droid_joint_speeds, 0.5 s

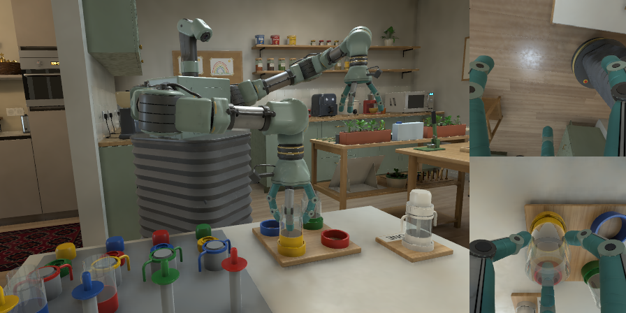R joints 86 38 -93 92 -126 102 91, 535 -206 95, 0 0 -100, -39 92 0, 50, tips 0 -33 146, 29 16 146, -29 17 146. L joints 118 47 -101 81 -119 128 -102, 526 340 336, 0 0 -100, 0 -100 0, 142, tips 0 82 147, 71 -41 147, -71 -41 147. Torso joints 323. Base. Camera 858 -842 373, -60 78 -17, 80 60 -4

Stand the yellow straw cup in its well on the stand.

[-0.05, -0.01, 0.00, -0.02, -0.02, -0.04, 0.01, 0.75, 0.000, 0.000, 0.000, 0.000, 0.002, 0.003, 0.000, 0.000, 0.000, 0.00, 0.00, 0.00, 0.00, 0.00, 0.00, 0.00, 0.00, 0.000, 0.000, 0.000, 0.000, 0.000, 0.000, 0.000, 0.000, 0.000, 0.000, 0.000, 0.000, 0.000]
